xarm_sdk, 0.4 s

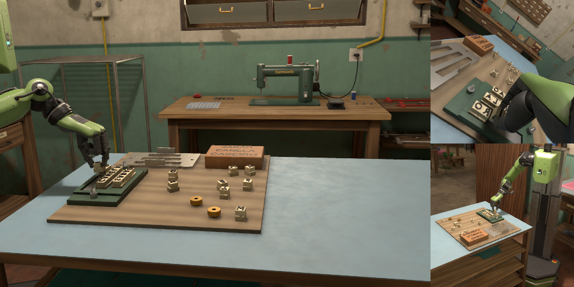R 360 -294 74, 13 -6 -99, 92 -38 14, 7, tips 15 31 125, 15 63 126, 6 44 71, -10 41 63. Base. Camera 431 -1369 407, 21 94 -27, 97 -23 -3
arm.set_servo_cartesian([360.4, -294.1, 73.9, 172.0, 0.5, 67.7])
arm.set_gripper_position(65)
arm.move_thumb(15.0, 30.9, 125.0)
arm.move_index(15.2, 62.6, 125.9)
arm.move_middle(6.2, 44.0, 70.7)
arm.move_ring(-9.6, 41.3, 62.6)
base.move(0.0, 0.0, 0.0)

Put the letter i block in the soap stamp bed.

arm.set_servo_cartesian([360.4, -294.5, 56.5, 172.1, -1.8, 67.8])
arm.set_gripper_position(0)
arm.move_thumb(15.5, 34.8, 124.1)
arm.move_index(16.0, 58.7, 125.1)
arm.move_middle(6.1, 43.7, 71.2)
arm.move_ring(-9.6, 41.3, 62.5)
